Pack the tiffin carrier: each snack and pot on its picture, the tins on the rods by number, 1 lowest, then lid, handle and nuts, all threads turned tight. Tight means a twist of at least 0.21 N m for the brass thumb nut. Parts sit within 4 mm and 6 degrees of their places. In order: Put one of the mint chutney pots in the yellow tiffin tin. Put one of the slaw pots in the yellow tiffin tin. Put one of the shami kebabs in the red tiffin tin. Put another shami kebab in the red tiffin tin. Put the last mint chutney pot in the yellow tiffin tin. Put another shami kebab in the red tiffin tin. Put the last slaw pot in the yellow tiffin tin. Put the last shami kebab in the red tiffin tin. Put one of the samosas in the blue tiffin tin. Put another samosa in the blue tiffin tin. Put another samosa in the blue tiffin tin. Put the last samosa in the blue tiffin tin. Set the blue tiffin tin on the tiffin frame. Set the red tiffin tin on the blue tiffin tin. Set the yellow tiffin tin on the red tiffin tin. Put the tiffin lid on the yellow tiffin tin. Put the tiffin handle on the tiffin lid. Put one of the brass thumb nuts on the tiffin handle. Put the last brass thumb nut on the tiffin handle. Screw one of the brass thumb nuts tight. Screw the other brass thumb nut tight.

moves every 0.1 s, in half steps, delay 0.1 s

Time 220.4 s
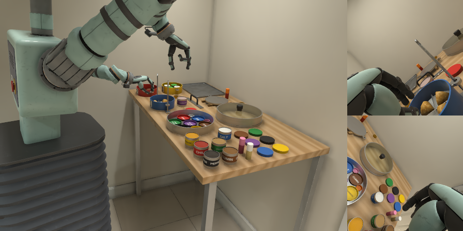C523 R507551484506598480595500532028t512511605i512567605m506536562e494489413 L472603574548585522428552455014t513474605i520447606m506448606e366572586

L516502505495510511500t500518500i500483500m500483500
L517502506495510511500t500519500i500482500m500482500
L519502507497508512500t500519500i500482500m500482500
L519504507496510514500t500516499i500487500m500484500
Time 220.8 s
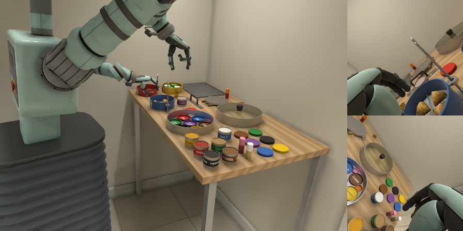C523 R507551484506598480595500532028t512511605i512567605m506536562e494489413 L475604575542589516421545458052t513493605i520428606m506428606e369568588

L517502506496510514500
L517502506497510512500i500496499
L518502504497510512500
L518502504497510512500
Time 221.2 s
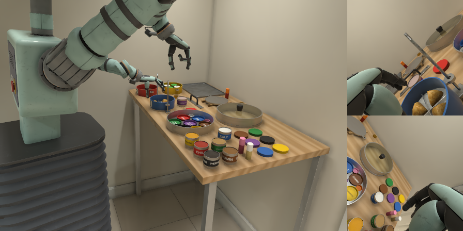C523 R507551484506598480595500532028t512511605i512567605m506536562e494489413 L479606577534593511414536463081t513508604i520414606m506413606e374563589

L519502507497510512500
L519502507499510513500
L517502506499510513500
L516502505498510511500
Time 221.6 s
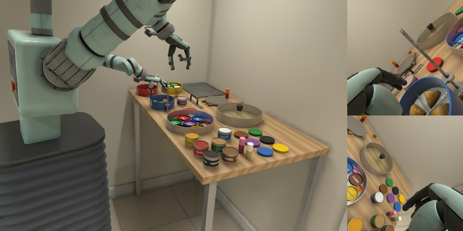C523 R507551484507598480595500532028t512511605i512567605m506536562e494489413 L483607578526596507409527469081t513509604i520414605m506412606e380559590

L514502504498508511500
L511500502500506507500
L507496500500504504500e517488499
L503496499e510490499
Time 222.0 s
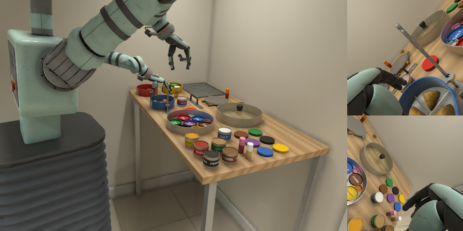C523 R507551484506598480595500532028t512511605i512567605m506536562e494489413 L486609580518598504405518475081t513509604i520414605m506412606e385556589

hold
hold
hold
hold
L497508501501500503500
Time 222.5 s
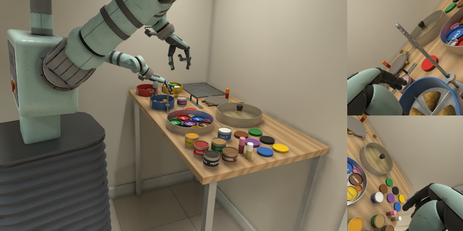C523 R507551484506598480595500532028t512511605i512567605m506536562e494489413 L487609580517598504405517476081t513509604i520414605m506412606e386555589

L497518501500498504500
L496522500500498504500
L495524497500500504500
L495524497
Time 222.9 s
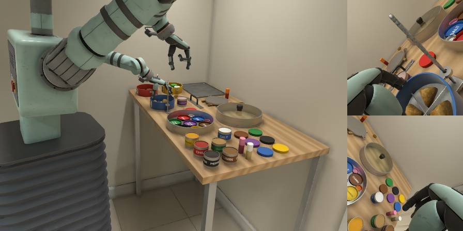C523 R507551484506598480595500532028t512511605i512567605m506536562e494489413 L487612580514599504404515475081t513509604i520414605m506412606e387556589

L494520499
L496512500500500500500
L497506501
L497502501
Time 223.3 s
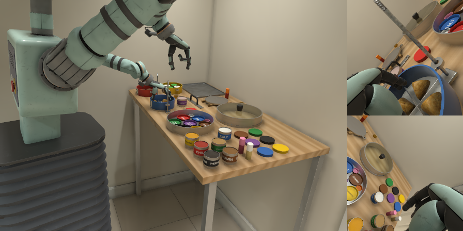C523 R507551484506598480595500532028t512511605i512567605m506536562e494489413 L486617580513599503404513475081t513509604i520414605m506412606e387559588

L496498502501500498500
L500494504502500497500
L501492506501500494500
L502494504503500492500
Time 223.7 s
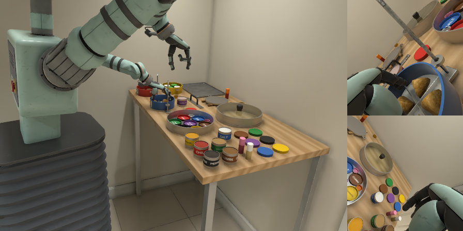C523 R507551484506598480595500532028t512511605i512567605m506536562e494489413 L486618581514599504404515475081t513509604i520414605m506412606e386559588

L502494504503500492500
L501494503503500492500
L501494503503500492500
L500494500500500496500
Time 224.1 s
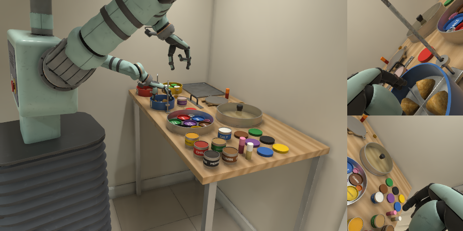C523 R507551484506598480595500532028t512511605i512567605m506536562e494489413 L486617583520598505405520476081t513509604i520414605m506412606e385561588

hold
hold
L499494494500504500500
L498490492501508503500
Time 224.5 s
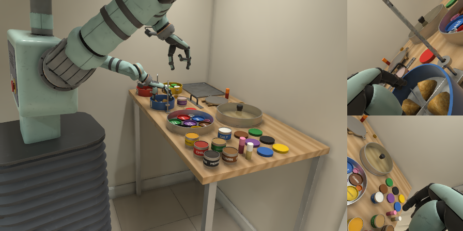C523 R507551484506598480595500532028t512511605i512567605m506536562e494489413 L487617583522597505406522476081t513509604i520414605m506412606e384561588

L498486492499512506500
L498484496499516506500
L496490500499518506500
L495494504499518506500
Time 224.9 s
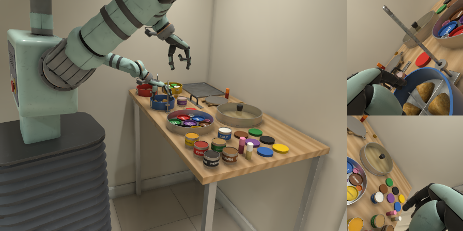C523 R507551484506598480595500532028t512511605i512567605m506536562e494489413 L486615582518598503403518486081t513509604i520414605m506412606e385557589

L495498504500514504500
L497502501501510503500
L498504499
L499502497
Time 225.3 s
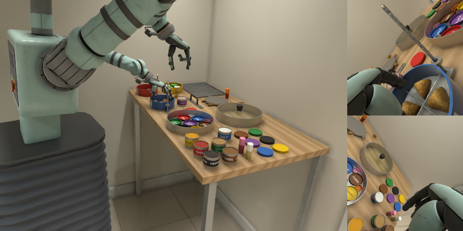C523 R507551484506598480595500532028t512511605i512567605m506536562e494489413 L486615583515599501401515495081t513509604i520414605m506412606e386553590

L501500498
L504496498
L504496498499500497500
L504496498
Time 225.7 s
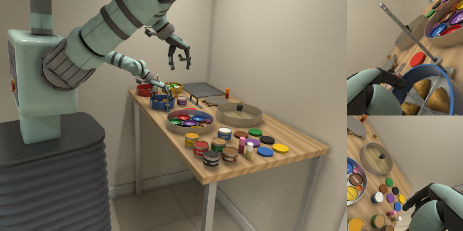C523 R507551484506598480595500532028t512511605i512567605m506536562e494489413 L486616583515599501401515495081t513509604i520414605m506412606e387553590

L501496498501500498500
hold
hold
L496492495500496496500
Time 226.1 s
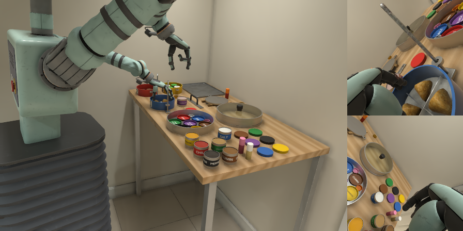C523 R507551484506598480595500532028t512511605i512567605m506536562e494489413 L487616583517599501401517495081t513509604i520414605m506412606e387554589

L495488492501488491500
L498490492501480484500
L505490492502476478500
L511496493505476477500e491558487
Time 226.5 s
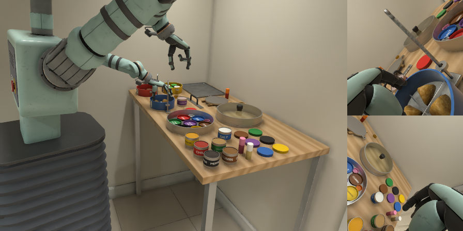C523 R507551484506598480595500532028t512511605i512567605m506536562e494489413 L487614582525597504404525485081t513509604i520414605m506412606e384558589

L515500498507478478500
L517502503504482482500
L514502509503488488500
L506500509
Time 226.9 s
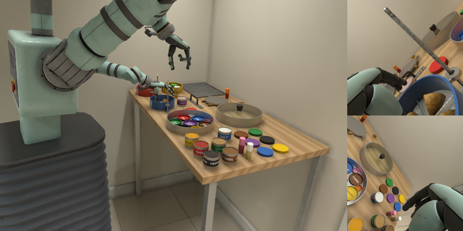C523 R507551484506598480595500532028t512511605i512567605m506536562e494489413 L491614582538592511412539472081t513509604i520414605m506412606e382570586

L500496507
L500496504
hold
L501498491
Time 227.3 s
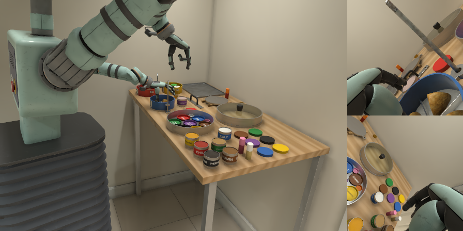C523 R507551484506598480595500532028t512511605i512567605m506536562e494489413 L492615584539591513413541471081t513509604i520414605m506412606e383571585

L503496483
L505496484
L505496489
L503496492
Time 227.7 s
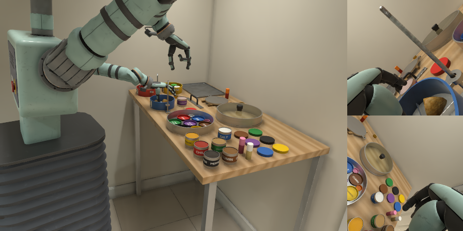C523 R507551484506598480595500532028t512511605i512567605m506536562e494489413 L493615581539591513413541471081t513509604i520414605m506412606e384572585

L501496494
hold
L499498497
hold
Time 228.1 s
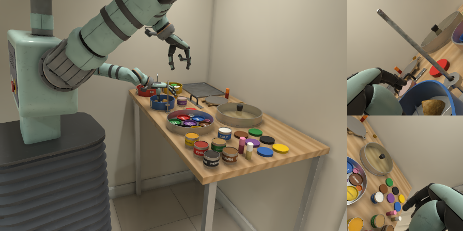C523 R507551484506598480595500532028t512511605i512567605m506536562e494489413 L494615581539591513413541471081t513509604i520414605m506412606e384573584

hold
hold
L500494504501498498500
L504494512
L510496514
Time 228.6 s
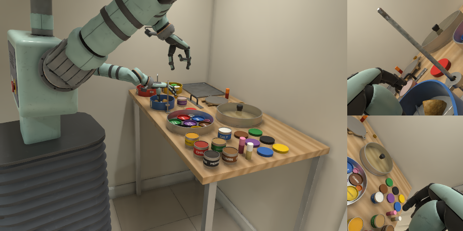C523 R507551484506598480595500532028t512511605i512567605m506536562e494489413 L494614582539591513414541471081t513509604i520414605m506412606e384573584

L517496511501500498500
L517496511
L511496512
L506496509
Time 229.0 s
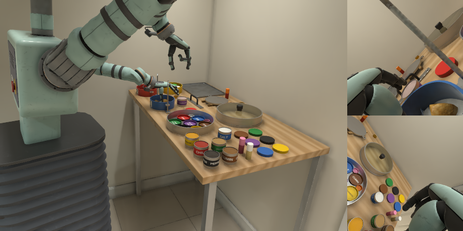C523 R507551484506598480595500532028t512511605i512567605m506536562e494489413 L497614585540591514414542471081t513509604i520414605m506412606e387573584

L502496508
L500496507
L500498504
hold
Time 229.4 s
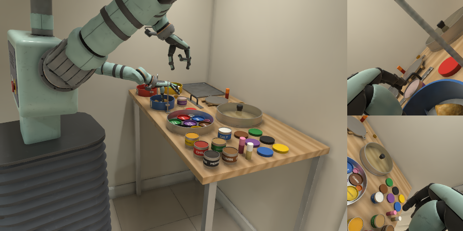C523 R507551484506598480595500532028t512511605i512567605m506536562e494489413 L498614587540591513414542471081t513509604i520414605m506412606e388572584

L498498496
L496496488
L493496477
L496496472
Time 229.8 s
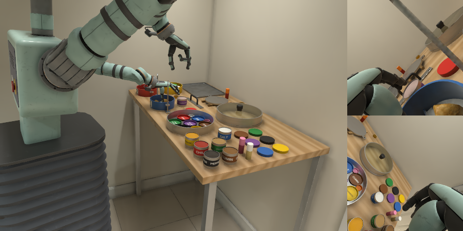C523 R507551484506598480595500532028t512511605i512567605m506536562e494489413 L498614585540591514414542471081t513509604i520414605m506412606e388572584

L503496469
L509496470
L512496474
L512498484
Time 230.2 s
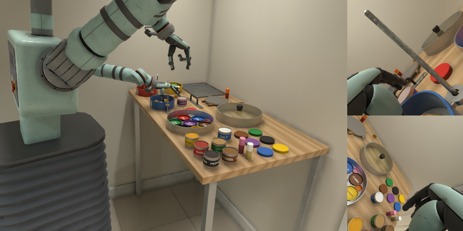C523 R507551484506598480595500532028t512511605i512567605m506536562e494489413 L499614579540591514414542471081t513509604i520414605m506412606e389575582

L510498495
L507496500
L505496503
hold
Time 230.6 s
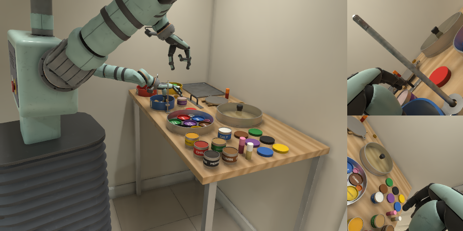C523 R507551484506598480595500532028t512511605i512567605m506536562e494489413 L502614578540591514414542471081t513509604i520414605m506412606e392575581

L500496500
hold
L498496499
L494488499e500490504
L488480497e495484508
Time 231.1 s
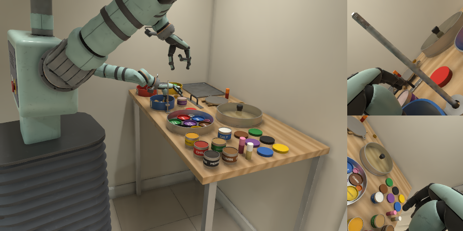C523 R507551484506598480595500532028t512511605i512567605m506536562e494489413 L502614579540591514414542471081t513509604i520414605m506412606e392575581

L482466498499500502500
L477454500498500503500
L463450503499500506500
L450452504497500508500
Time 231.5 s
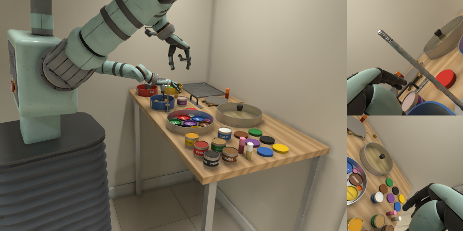C523 R507551484506598480595500532028t512511605i512567605m506536562e494489413 L499608579539591513414541471081t513509604i520414605m506412606e389570584

L443460504497500508500
L441470503497500508500
L450482501497500508500
L462488500499500506500
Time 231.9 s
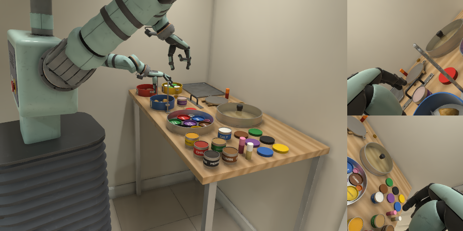C523 R507551484506598480595500532028t512511605i512567605m506536562e494489413 L487599580534593512412536470081t513509604i520414605m506412606e380562589

L479492499
L492496497499500502500
L498498499
hold
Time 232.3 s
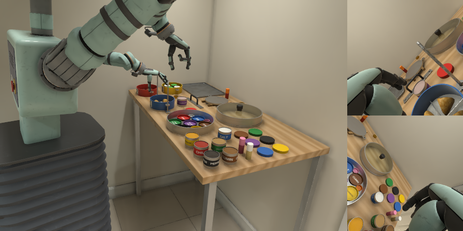C523 R507551484506598480595500532028t512511605i512567605m506536562e494489413 L481598580531594511411533469081t513509604i520414605m506412606e376559590

L501498498
L506504499500502500500
L513514501501502498500
L524528503500500496500
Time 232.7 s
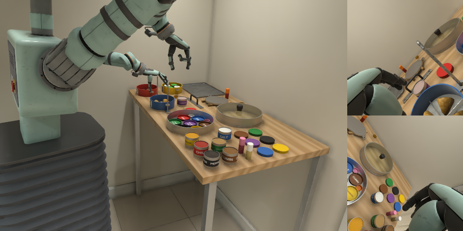C523 R507551484506598480595500532028t512511605i512567605m506536562e494489413 L482599580531595510410532470081t513509604i520414605m506412606e377560590

L533540504501500494500
L532544506503500492500e526538485
L527544505504500490500e520538484
L519536503503500492500
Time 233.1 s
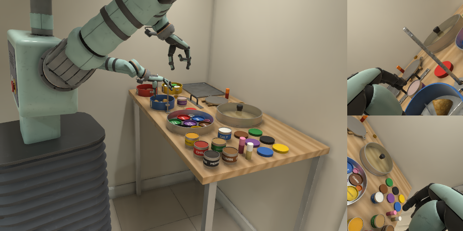C523 R507551484506598480595500532028t512511605i512567605m506536562e494489413 L489608581535593511412536470081t513509604i520414605m506412606e381567587

L511524502501500494500
L502514504502500497500
L499504506502500497500
L497498508
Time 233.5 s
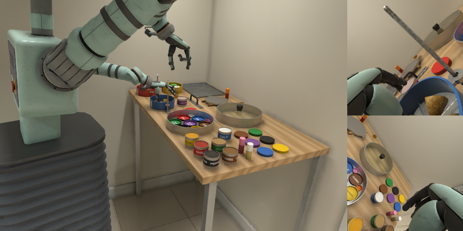C523 R507551484506598480595500532028t512511605i512567605m506536562e494489413 L492614583539591512413541471081t513509604i520414605m506412606e383572585

L499498506
hold
L501496498
L510494495
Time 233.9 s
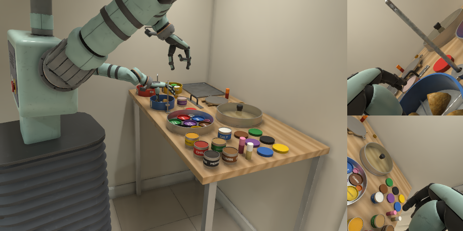C523 R507551484506598480595500532028t512511605i512567605m506536562e494489413 L492615584539591513414542471081t513509604i520414605m506412606e382573585

L520494491501500498500
L525496487
L526496481
L522496476
